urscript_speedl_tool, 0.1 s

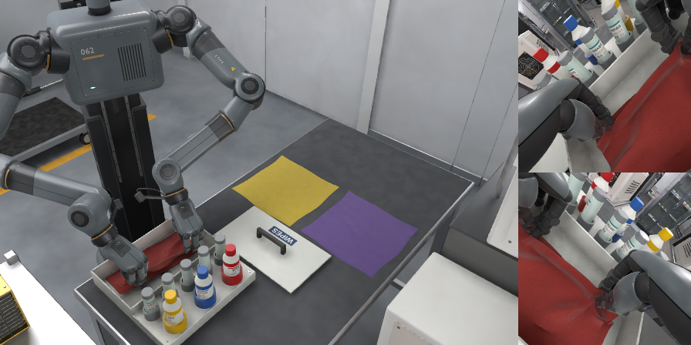R -316 996 806, 0 100 0, 85 0 -52, 0, tips 16 40 124, 24 53 125, 6 49 126, -14 43 56. L -202 1009 922, 0 100 0, -59 0 80, 0, tips 15 -47 122, 24 -51 124, 6 -50 125, -14 -43 56. Base. Camera 1039, 0 63 78, 100 0 0

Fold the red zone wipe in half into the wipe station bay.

speedl(in_tool([0.001, -0.022, -0.008, 0.00, 0.00, 0.00]), a=5) # right
rq_move(255) # right
set_thumb([0.000, 0.000, 0.000]) # right
set_index([0.000, 0.000, 0.000]) # right
set_middle([0.000, 0.000, 0.000]) # right
set_ring([0.000, 0.000, 0.000]) # right
speedl(in_tool([0.000, 0.020, 0.005, 0.00, 0.00, 0.00]), a=5) # left
rq_move(255) # left
set_thumb([0.000, 0.000, 0.000]) # left
set_index([0.000, 0.000, 0.000]) # left
set_middle([0.000, 0.000, 0.000]) # left
set_ring([0.000, 0.000, 0.000]) # left
set_base([0.000, 0.000, 0.00])
